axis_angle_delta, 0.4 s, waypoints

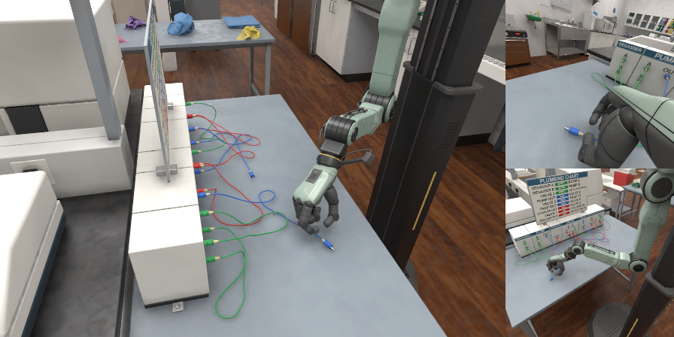R 377 361 32, -14 35 -93, 93 36 0, 8, tips 23 37 129, 24 76 130, 8 52 89, -13 49 80. Base. Camera 668 951 680, -15 -80 -58, -98 18 0

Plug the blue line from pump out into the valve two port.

position: -0.7 2.5 -3.0; rotation: 0.00 0.15 0.99 2.1; gripper: 0.8; thumb: 0.0 0.1 0.0; index: 0.0 -0.1 0.0; middle: 0.0 0.0 -0.1; ring: 0.0 0.0 0.0
base: 0.0 0.0 0.0
